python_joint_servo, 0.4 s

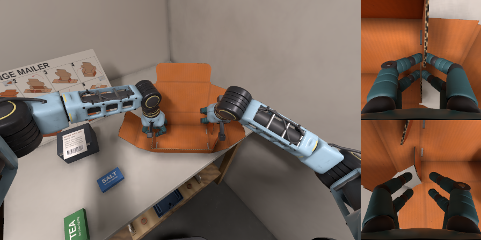R joints 45 43 -49 118 34 -91 -31, 531 -175 121, 56 -2 -83, 8 100 3, 29, tips 18 -23 131, 19 23 131, -19 23 131, -19 -23 131. L joints 89 19 -104 79 84 -71 -34, 540 52 51, 14 -1 -99, 11 99 1, 0, tips 19 10 128, 19 -3 126, -19 -6 127, -19 7 127. Torso joints 650. Base. Head -6 48. Camera 132 -8 568, 66 -7 -75, -10 -100 0
right.servo_j([0.777, 0.750, -0.860, 2.067, 0.601, -1.591, -0.542])
right.gripper.move(0.029)
right.move_thumb(0.018, -0.023, 0.131)
right.move_index(0.019, 0.023, 0.131)
right.move_middle(-0.019, 0.023, 0.131)
right.move_ring(-0.019, -0.023, 0.131)
left.servo_j([1.548, 0.326, -1.813, 1.387, 1.471, -1.246, -0.589])
left.gripper.move(0.000)
left.move_thumb(0.019, 0.010, 0.128)
left.move_index(0.019, -0.003, 0.126)
left.move_middle(-0.019, -0.006, 0.127)
left.move_ring(-0.019, 0.007, 0.127)
torso.move(0.650)
base.move(0.000, 0.000, 0.000)
head.move(-0.099, 0.839)

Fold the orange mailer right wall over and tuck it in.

right.servo_j([0.541, 1.183, -0.549, 2.315, 0.914, -1.353, -0.537])
right.move_thumb(0.018, -0.023, 0.132)
right.move_index(0.019, 0.023, 0.132)
left.servo_j([1.546, 0.326, -1.814, 1.387, 1.469, -1.243, -0.589])
left.move_thumb(0.019, -0.008, 0.118)
left.move_index(0.019, 0.021, 0.108)
left.move_middle(-0.019, 0.021, 0.108)
left.move_ring(-0.019, -0.021, 0.108)
head.move(-0.100, 0.838)
